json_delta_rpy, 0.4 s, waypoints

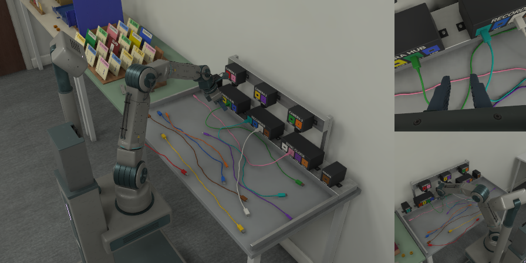R 616 146 125, 46 -14 -87, -28 -96 0, 30. Base. Camera -366 -1210 1279, 41 67 -62, 84 -54 -2

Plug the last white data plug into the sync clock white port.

{"arm": {"position": {"x": -69.1, "y": -120.3, "z": 7.3}, "rotation": {"roll": -0.5, "pitch": -0.3, "yaw": -29.0}}}
